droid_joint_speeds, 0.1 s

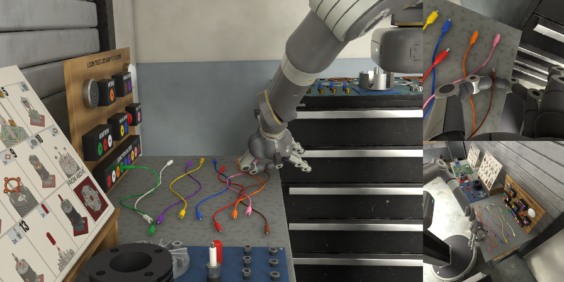R joints -67 94 -46 127 109 21 85, 423 -132 11, 18 -64 -75, -91 -40 13, 3, tips 0 -15 158, 30 116 165, 0 11 161, -30 114 166. Torso joints 903. Base. Camera 275 1131 411, 22 -94 -24, -97 -22 -3

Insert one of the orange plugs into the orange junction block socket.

[-0.01, -0.12, -0.07, 0.10, -0.07, 0.01, -0.05, 1.00, 0.000, 0.011, -0.012, 0.000, -0.028, 0.016, 0.000, -0.010, -0.005, 0.000, -0.022, 0.015, 0.000, 0.000, 0.000, 0.00]
